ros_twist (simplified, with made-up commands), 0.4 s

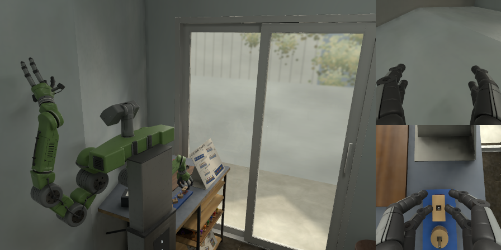R 56 -612 65, 4 -39 -92, -100 -10 0, 41, tips 18 -28 147, 18 28 147, -18 20 149, -18 -19 149. L 261 286 950, 66 -31 68, 26 -76 -60, 126, tips 18 74 147, 18 -74 147, -18 -74 147, -18 74 147. Base. Camera -952 1047 1099, 50 -82 -28, -85 -52 2

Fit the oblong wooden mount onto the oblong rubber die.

right_twist: {linear: {x: 0.000, y: -0.001, z: -0.024}, angular: {x: 0.00, y: 0.00, z: 0.00}}
right_gripper: {position: 0.041}
right_thumb: {thumb_x: 0.000, thumb_y: 0.000, thumb_z: 0.000}
right_index: {index_x: 0.000, index_y: 0.000, index_z: 0.000}
right_middle: {middle_x: 0.000, middle_y: 0.000, middle_z: 0.000}
right_ring: {ring_x: 0.000, ring_y: 0.000, ring_z: 0.000}
left_twist: {linear: {x: 0.000, y: 0.000, z: 0.000}, angular: {x: 0.00, y: 0.00, z: 0.00}}
left_gripper: {position: 0.126}
left_thumb: {thumb_x: 0.000, thumb_y: 0.000, thumb_z: 0.000}
left_index: {index_x: 0.000, index_y: 0.000, index_z: 0.000}
left_middle: {middle_x: 0.000, middle_y: 0.000, middle_z: 0.000}
left_ring: {ring_x: 0.000, ring_y: 0.000, ring_z: 0.000}
cmd_vel: {linear: {x: 0.000, y: 0.000}, angular: {z: 0.000}}
